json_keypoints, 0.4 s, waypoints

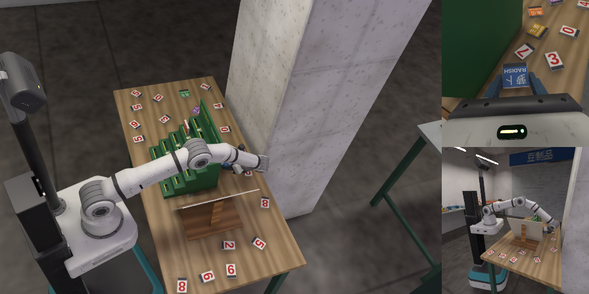R 708 22 56, -18 71 -68, 96 27 2, 57. Base. Camera -120 -819 1572, 43 48 -77, 82 -56 11
{"arm": {"points": [729.9, -62.6, 137.9, 671.0, 12.0, 55.2, 745.0, 32.4, 56.5]}, "base": [0.0, 0.0, 0.000]}

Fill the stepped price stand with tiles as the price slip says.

{"arm": {"points": [731.9, -35.1, 275.4, 691.1, 24.8, 174.0, 754.8, 44.5, 182.3]}}
